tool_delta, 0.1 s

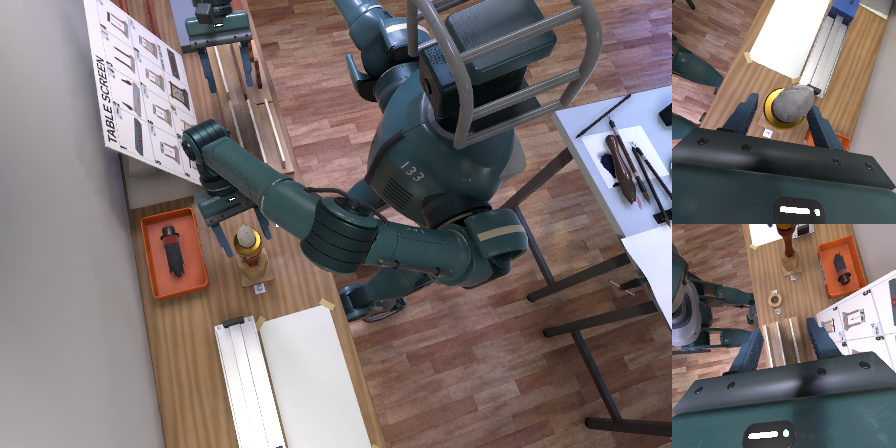R -133 711 572, 18 79 -59, -96 1 -29, 61. L -88 805 280, 30 79 -54, -87 -1 -49, 68. Base. Camera 986, 9 92 37, 99 -10 0

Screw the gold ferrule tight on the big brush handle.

R500500500 L500501501516500479500
